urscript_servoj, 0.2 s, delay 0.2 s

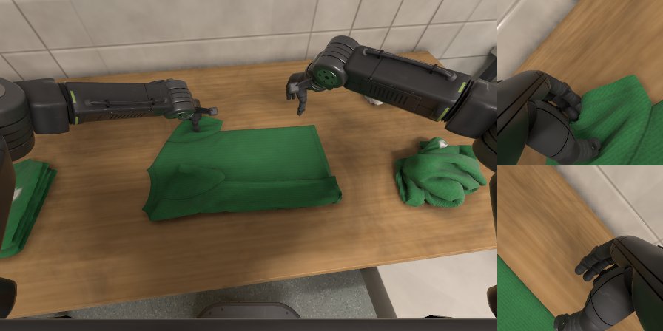R joints 82 37 -89 88 60 -57 43, 629 -125 902, 0 1 -100, 96 28 0, 50, tips 13 8 104, 18 71 106, 3 71 106, -11 71 102, -23 73 92. L joints 89 30 -115 81 51 -48 79, 639 153 813, 1 -1 -100, -100 -7 -1, 31, tips 13 -20 104, 18 -62 105, 4 -65 105, -10 -65 102, -23 -67 92. Torso joints 675. Base. Head 0 55. Camera 126 -1 1334, 57 0 -82, 0 -100 0
servoj([1.4371, 0.6479, -1.5500, 1.5343, 1.0417, -0.9879, 0.7488]) # right
rq_move(96) # right
set_thumb([0.013, 0.008, 0.104]) # right
set_index([0.018, 0.071, 0.106]) # right
set_middle([0.003, 0.071, 0.106]) # right
set_ring([-0.011, 0.071, 0.102]) # right
set_little([-0.023, 0.073, 0.092]) # right
servoj([1.5472, 0.5309, -2.0132, 1.4173, 0.8987, -0.8406, 1.3760]) # left
rq_move(157) # left
set_thumb([0.013, -0.020, 0.104]) # left
set_index([0.018, -0.062, 0.105]) # left
set_middle([0.004, -0.065, 0.105]) # left
set_ring([-0.010, -0.065, 0.102]) # left
set_little([-0.023, -0.067, 0.092]) # left
set_torso([0.675])
set_base([0.000, 0.000, 0.0000])
set_head([-0.0006, 0.9604])

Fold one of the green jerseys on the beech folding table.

servoj([1.4370, 0.6459, -1.5500, 1.5303, 1.0433, -0.9874, 0.7465]) # right
set_index([0.018, 0.071, 0.105]) # right
set_middle([0.003, 0.072, 0.106]) # right
set_little([-0.023, 0.074, 0.092]) # right
servoj([1.5430, 0.5340, -2.0146, 1.4282, 0.8949, -0.8464, 1.3828]) # left
rq_move(128) # left
set_thumb([0.012, -0.013, 0.105]) # left
set_index([0.018, -0.065, 0.106]) # left
set_middle([0.004, -0.064, 0.106]) # left
set_ring([-0.010, -0.064, 0.102]) # left
set_little([-0.023, -0.066, 0.092]) # left
